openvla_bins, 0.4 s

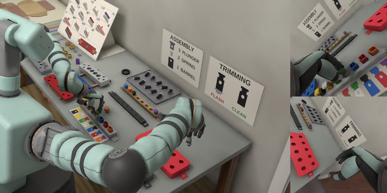R 153 133 1071, -2 80 59, 56 -48 67, 37, tips 13 14 105, 18 65 105, 3 64 106. L -196 60 1388, 3 83 56, -77 37 -51, 11, tips 14 -25 105, 19 -47 107, 3 -49 105. Base. Camera 934, 3 -80 -60

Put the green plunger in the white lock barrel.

128 128 128 128 128 128 119 128 128 128 128 128 128 128 128 128 128 128 128 128 128 128 38 127 136 130 129 120 130 128 125 129 128 128 128
